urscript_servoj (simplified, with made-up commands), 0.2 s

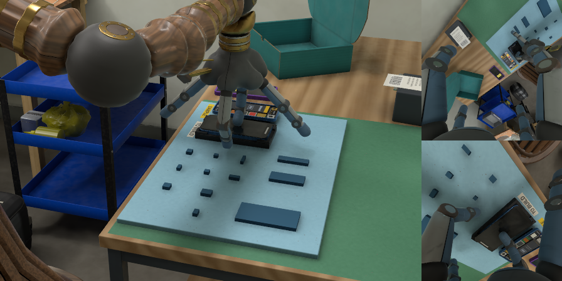R joints 16 73 -92 99 73 -88 -3, 597 95 43, 1 4 -100, 6 100 4, 66, tips 0 -48 178, 146 0 157, 1 38 174, -146 0 158. L joints -38 110 79 81 -108 -104 43, 737 283 450, 0 0 -100, 0 -100 0, 195, tips 0 110 179, 110 0 179, 0 -110 179, -110 0 179. Torso joints 337. Camera 794 -1040 629, -19 86 -47, 98 22 1
right: servoj([0.2853, 1.2746, -1.6052, 1.7309, 1.2671, -1.5411, -0.0597])
right: rq_move(168)
right: set_thumb([0.000, -0.048, 0.178])
right: set_index([0.146, 0.000, 0.157])
right: set_middle([0.001, 0.038, 0.174])
right: set_ring([-0.146, 0.000, 0.158])
left: servoj([-0.6590, 1.9174, 1.3733, 1.4149, -1.8920, -1.8068, 0.7418])
left: rq_move(0)
left: set_thumb([0.000, 0.110, 0.179])
left: set_index([0.110, 0.000, 0.179])
left: set_middle([0.000, -0.110, 0.179])
left: set_ring([-0.110, 0.000, 0.179])
set_torso([0.337])

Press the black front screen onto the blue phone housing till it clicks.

right: servoj([0.2591, 1.2804, -1.6167, 1.7046, 1.2734, -1.5673, -0.0558])
right: rq_move(129)
right: set_index([0.146, 0.000, 0.158])
right: set_middle([0.000, 0.068, 0.185])
left: servoj([-0.6554, 1.9187, 1.3740, 1.4083, -1.8922, -1.8091, 0.7444])
set_torso([0.336])
